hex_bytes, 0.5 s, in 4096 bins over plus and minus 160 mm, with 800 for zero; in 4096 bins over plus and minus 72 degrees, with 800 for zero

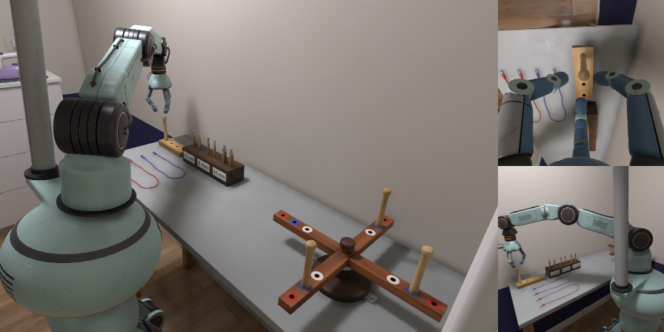R -360 404 1344, 0 100 0, 98 0 19, 40, tips 0 -28 146, 24 14 146, -24 14 146. Base. Camera 575, 1 44 90, 100 -3 0

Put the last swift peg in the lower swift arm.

819851A1A800800800EF28008C77B77047667958F676C794800800800
